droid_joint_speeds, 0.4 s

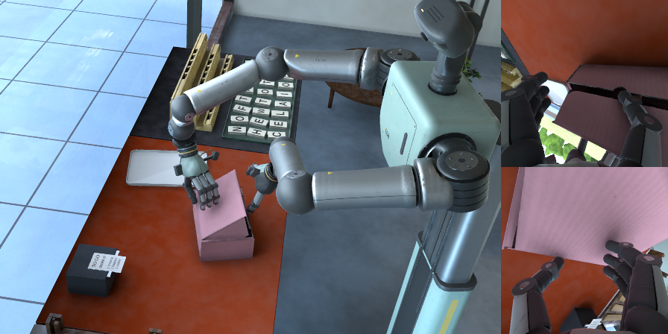R joints 85 25 -117 49 -67 43 -7, 595 -217 116, -26 39 -88, -50 73 47, 62, tips 0 -42 145, 23 40 146, 0 38 147, -23 38 147. L joints 76 -7 -107 89 -45 -32 74, 436 -251 121, 29 -45 -84, 23 89 -40, 110, tips 0 64 145, 23 -63 146, 0 -63 147, -23 -63 146. Torso joints 899. Base. Camera 688 1214 1344, -13 -79 -60, -99 10 8

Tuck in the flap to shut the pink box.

[0.04, 0.16, 0.17, 0.51, 0.05, -0.63, 0.32, 0.44, 0.000, 0.009, 0.002, 0.000, 0.000, 0.000, 0.000, 0.000, 0.000, 0.000, 0.000, 0.000, -0.01, 0.01, 0.12, -0.13, -0.13, 0.30, 0.02, 0.12, 0.000, 0.000, 0.000, 0.000, 0.000, 0.000, 0.000, 0.000, 0.000, 0.000, 0.000, 0.000, 0.000, 0.000, 0.000, 0.000]
